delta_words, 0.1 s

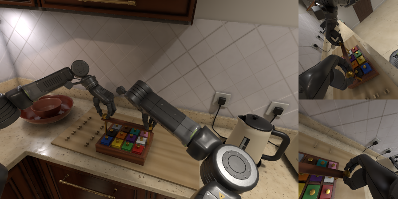R 34 419 519, 0 100 0, 59 0 81, 15, tips 15 32 124, 24 62 125, 5 63 125, -10 42 56, -22 42 51. L -172 420 579, 1 100 0, -97 1 24, 16, tips 16 -32 124, 24 -62 124, 5 -63 125, -10 -43 56, -22 -42 51. Base. Camera 588, 4 49 87, 100 -8 0

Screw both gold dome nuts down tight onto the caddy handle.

R right 1 up 1 near 1 ccw 3 close 14t499500500i500499500m500499500r500500500l500500500 L up 1 ccw 2 tipleft 1 close 14t501500500i501500500m501500500r500501500l500500500 B500500500
